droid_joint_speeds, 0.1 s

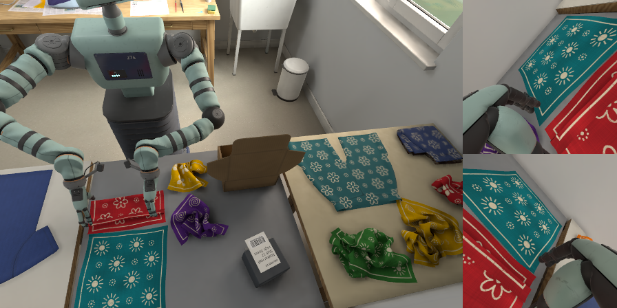R joints 83 51 -89 95 63 -66 99, 583 -144 852, 0 0 -100, 100 2 0, 81, tips 12 -10 103, 17 86 105, 4 90 105. L joints 62 32 -56 91 56 -94 94, 577 70 852, 0 0 -100, -100 -2 0, 81, tips 13 11 103, 18 -88 105, 3 -90 105. Torso joints 235. Base. Camera 1003 242 1704, -58 15 -80, 16 99 6

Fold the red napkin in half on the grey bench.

[-0.05, 0.04, 0.00, 0.18, -0.09, -0.09, 0.16, 0.00, -0.001, 0.019, 0.009, -0.002, -0.045, 0.015, -0.004, -0.030, -0.001, -0.09, 0.02, -0.02, 0.19, -0.03, -0.12, 0.14, 0.00, -0.001, -0.069, 0.020, 0.000, 0.044, 0.011, 0.000, 0.028, 0.000, 0.000, 0.000, 0.000, 0.00]
